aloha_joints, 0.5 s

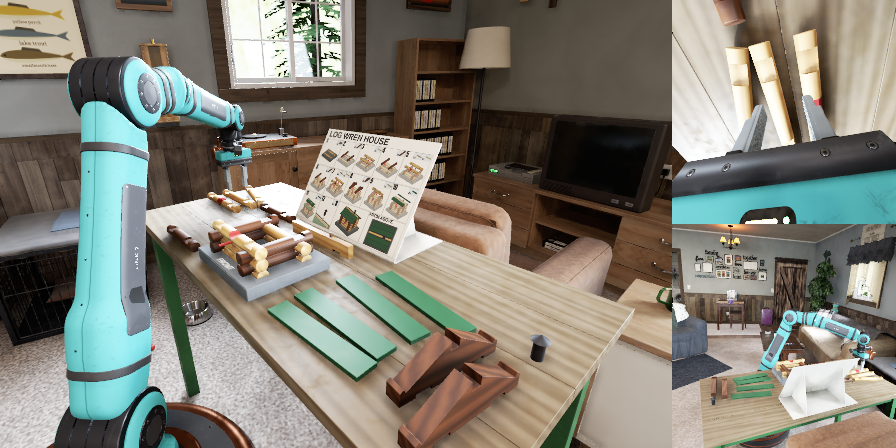R joints -47 17 87 0 76 -44, 587 554 75, 0 -1 -100, -100 -2 0, 47. Camera 77 -614 405, 59 72 -37, 77 -64 -2
[-0.813, 0.299, 1.522, -0.005, 1.322, -0.773, 0.43]

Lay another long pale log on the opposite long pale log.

[-0.828, 0.367, 1.465, -0.001, 1.304, -0.760, 0.43]
